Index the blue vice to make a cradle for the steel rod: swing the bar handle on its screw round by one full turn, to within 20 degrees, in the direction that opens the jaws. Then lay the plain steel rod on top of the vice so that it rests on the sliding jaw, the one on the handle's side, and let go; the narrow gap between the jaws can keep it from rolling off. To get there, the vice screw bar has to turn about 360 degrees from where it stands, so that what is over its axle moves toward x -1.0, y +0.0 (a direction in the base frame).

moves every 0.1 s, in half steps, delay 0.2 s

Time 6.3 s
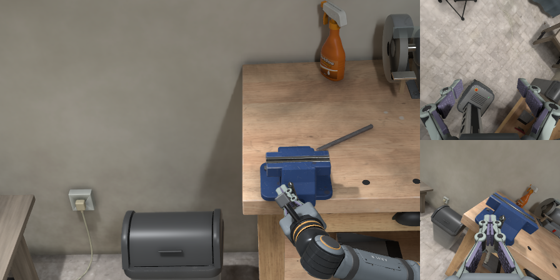C538 R530740505477517596588461528000e616764460 L550717288465594502439476575106e641676248

R596524500490510543500
R584542499489508541500
R564554500492508533500
R545554500493506525500
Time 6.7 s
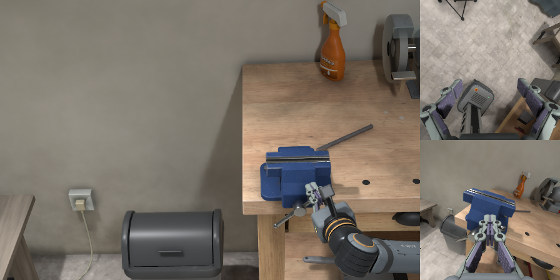C538 R546742505477516596596487525000e632759473 L551716288465594502439475575106e641676248

R528546500496504516500
R519532501497504507500
R513518500
R508508501
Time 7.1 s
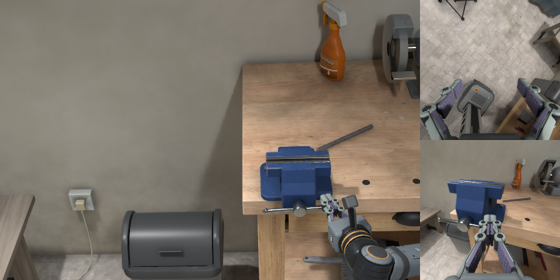C538 R551750504477516596597499523000e638758476 L550717288465594502439476575106e641677248

hold
hold
hold
hold
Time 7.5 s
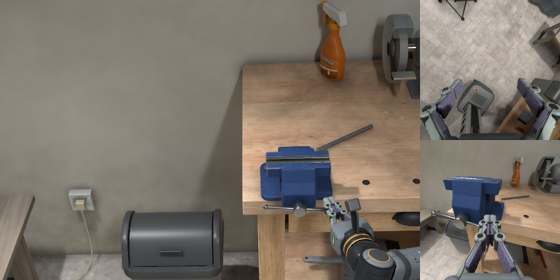C538 R552751505479516596598500522000e640758475 L551716288465594502439475575106e641676248

hold
R500490494
R499476487499500502500
R490446486500508506500
R481418493499514508536
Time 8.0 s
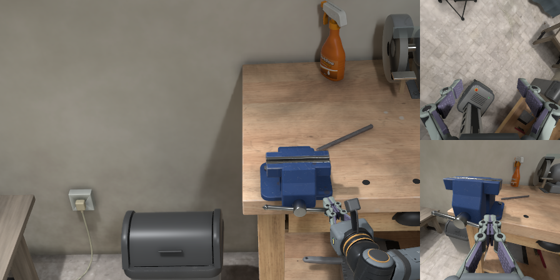C538 R552750504478517596598500522000e639759474 L551716288465594502439476575106e641676248

R471394510500522513500
R462384526499524515500
R460380543496526516500
R461382554494526517500
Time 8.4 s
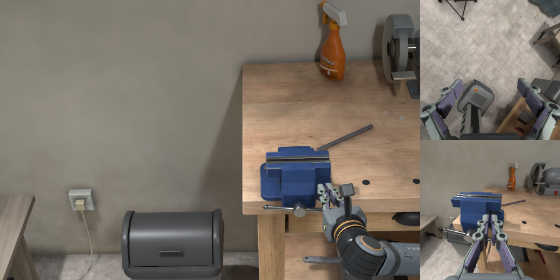C538 R548737504486517598599505513010e629762470 L551716288465594502439475575106e641676248

R464384563493526519500
R465388570490526520500
R469394578489524519500
R473402588486522520500
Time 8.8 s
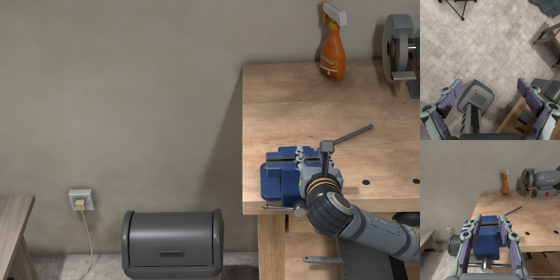C538 R540715514502521598599516495036e603752469 L551716288465594502439475575106e641677248

R485420603484520520500
R498440614482520521500
R518478622478518519500
R536512620473518520500
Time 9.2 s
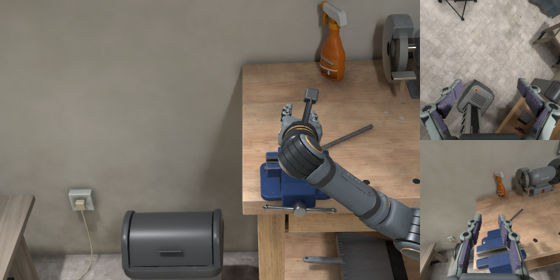C538 R536702528511530595595525481036e592740471 L550716288465594502439475575106e641677247

R553548610471516519500
R562570598470516519500
R568586585468516518500
R570594575465514515500
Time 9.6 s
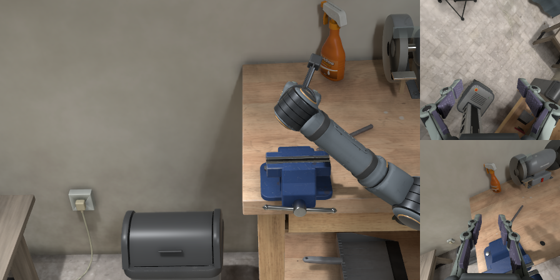C538 R542704548517545587589531467036e593728480 L551716288465594502439475575106e641677247

R571598567461514513500
R571600561459512512500
R570602558457512512500
R570602554457512512500
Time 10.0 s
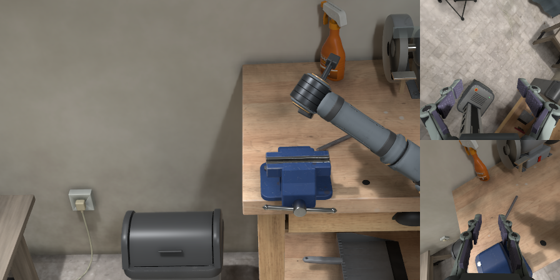C538 R553721561520564574583530453036e606724490 L551716288465594502439475575106e641677247

R568604553456510509500
R566602552457510507500
R559596548459508506500
R551588540464506504500
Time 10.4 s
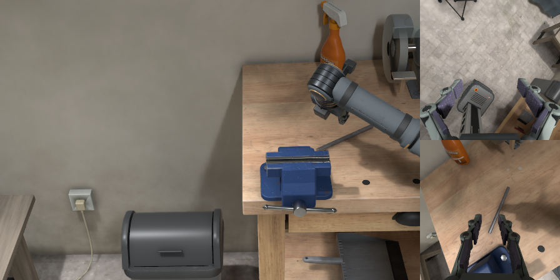C538 R564739571520581554578521440036e616718496 L551716288465594502439475575106e641677248

R534568528476504502500
R522548517
R511524506496500500500
R504508501
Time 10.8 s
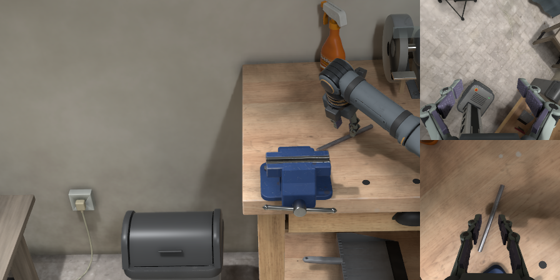C538 R573755579520591535574509434036e610715494 L551716288465594502439476575106e641676248

hold
hold
hold
hold
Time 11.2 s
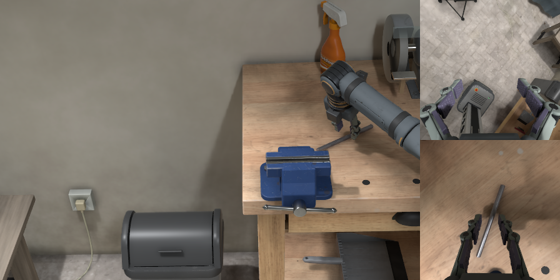C538 R573756579520592535574509434036e610715494 L551716288465594502439476575106e641676248

hold
R504496495
R504494495
R504494495
hold
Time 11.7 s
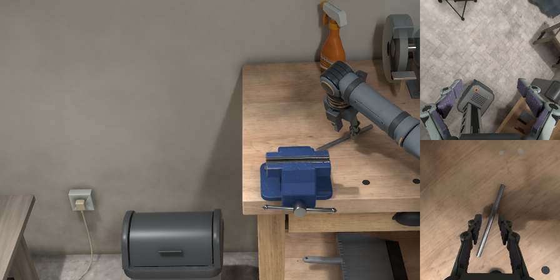C538 R573756579520591535575509434036e610715494 L551716288465594502439476575106e641676248

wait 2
R501500496
R501504496
R501508498501502498500
R503510499
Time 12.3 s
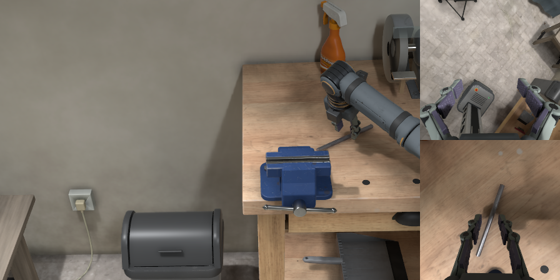C538 R573756579520591535575509434036e611715494 L551716288465594502439476575106e641676248

R501512498500502500496
R503512499
R504512500
R504510501500500500500
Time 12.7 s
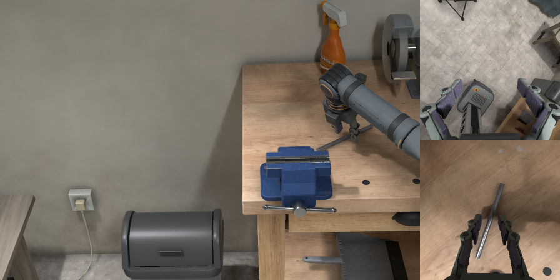C538 R573758579521591535574509433036e609716494 L551716288465594502439476575106e641676248

R504510501
R501498496
hold
R501496498
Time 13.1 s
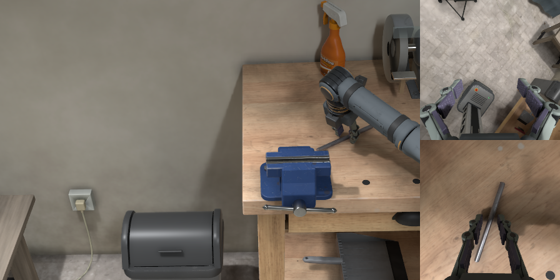C538 R574760579521591535574509433032e609716494 L551716288465594502439475575106e641676248

hold
hold
hold
R503498499500500500468
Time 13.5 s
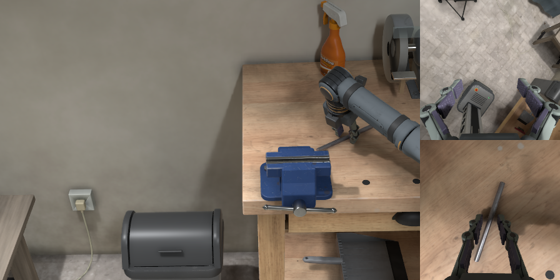C538 R573760579521591535574508433032e609716494 L551716288465594502439476575106e641676248

hold
R501498498
hold
R501496496
hold
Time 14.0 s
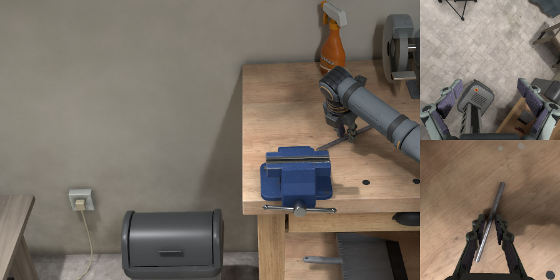C538 R573760579521591535574508433014e608715494 L551716288465594502439476575106e641676248

hold
hold
R503486499500498500500
R501472498500494500500
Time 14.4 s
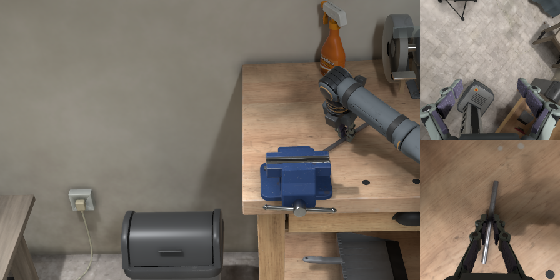C538 R573760579521591535574508433012e609716494 L551716288465594502439476575106e641676248

R496458494500484500500
R493452491500472500500
R488448487500462500500
R484448485499456502500
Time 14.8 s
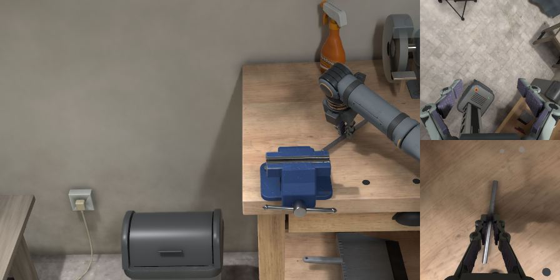C538 R573757579520591535576508436011e610715494 L551716288465594502439476575106e641676248

R478448483497454501500
R477450481497454501500
R474452479497454501500
R474454478500454500500
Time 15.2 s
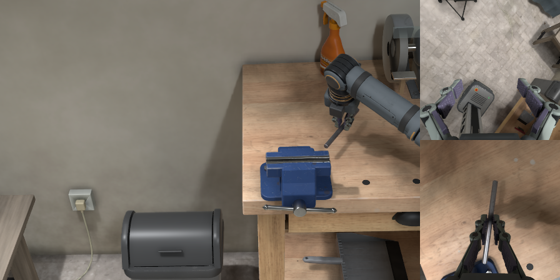C538 R570749577511591539589508455011e618715497 L551716288465594502439476575106e641676248

R474456478499452502500
R474456478497452501500
R472458479497452501500
R470458478497454501500
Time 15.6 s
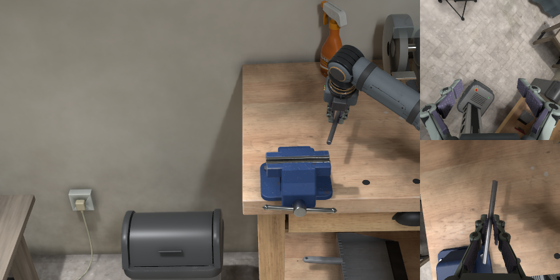C538 R565741574500592540598508481011e623711499 L551716288465594502439476575106e641676248

R470462476499454502500
R470462476499454502500
R471462474499454502500
R472462472499454502500
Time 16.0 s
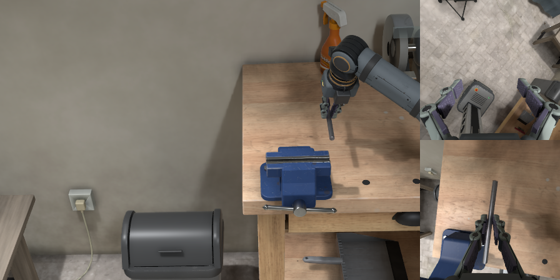C538 R559734570488592536599508513011e625708500 L551716288465594502439476575106e641676248

R471464470499454502500
R471466468499454502500
R472468466499454502500
R473470464501454503500
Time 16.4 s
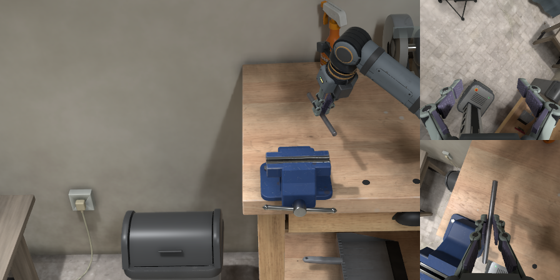C538 R554729567479592532593509536011e623708499 L551716288465594502439476575106e641676248

R472474460499452502500
R474476456499452502500
R476480450499454502500
R477486447499454502500
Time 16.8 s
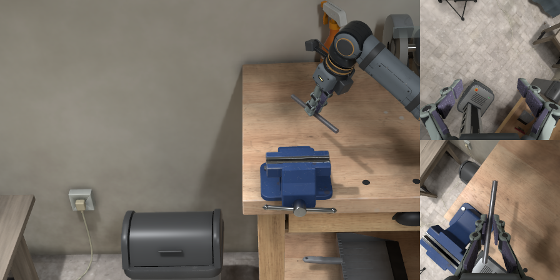C538 R548724560469592523577510563011e619709498 L551716288465594502439476575106e641676248

R480490445501454503500
R481492444499454502500
R479494443499454502500
R478496440499454502500
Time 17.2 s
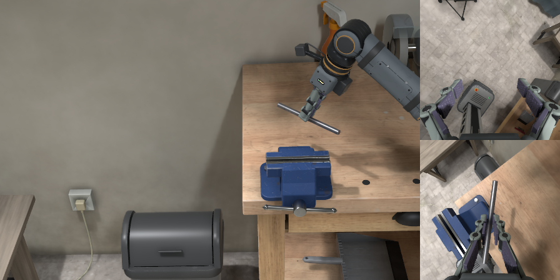C538 R544722552463592514557511582011e621708499 L551716288465594502439476575106e641676248

R476498438499452502500
R476500438501452503500
R475502435501452503500
R473504434501454503500
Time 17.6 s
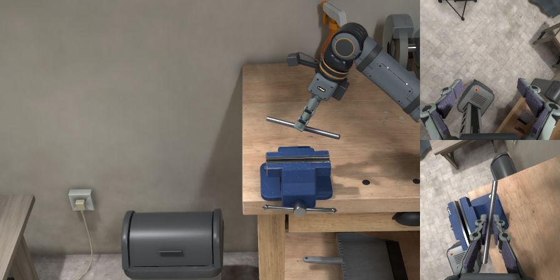C538 R540722543461592504536511593011e620709498 L551716288465594502439476575106e641676248

R475506435499456502500
R476508440499462502500
R481512452500472500500
R487516467500482500500
